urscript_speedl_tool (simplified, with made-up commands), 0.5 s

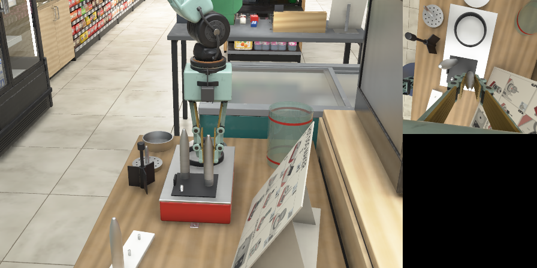R 15 601 1203, 0 100 0, 100 0 -5, 26. Camera 774, 0 41 91, 100 1 0

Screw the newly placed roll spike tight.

speedl(in_tool([0.000, 0.001, 0.000, 0.00, 0.00, 1.48]), a=5)
rq_move(255)
